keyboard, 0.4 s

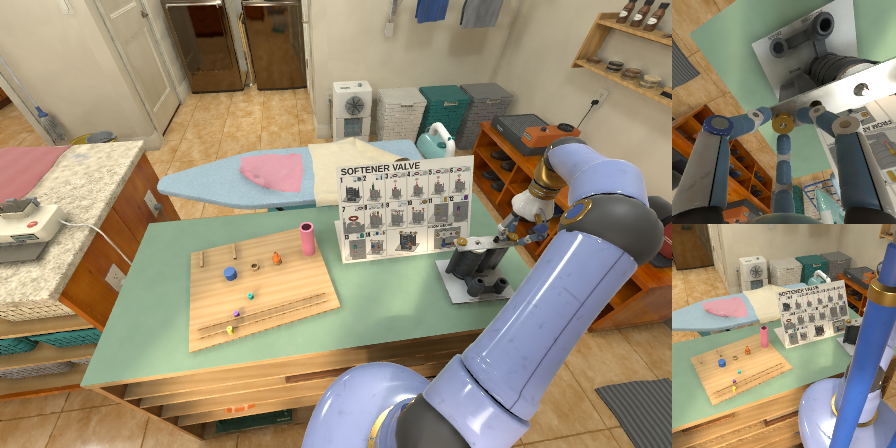R 481 588 526, -1 100 -1, -68 0 73, 33, tips 0 -25 147, 21 13 147, -22 12 147. Base. Camera 751, 0 72 69, 100 0 0

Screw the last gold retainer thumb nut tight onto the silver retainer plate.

> q50
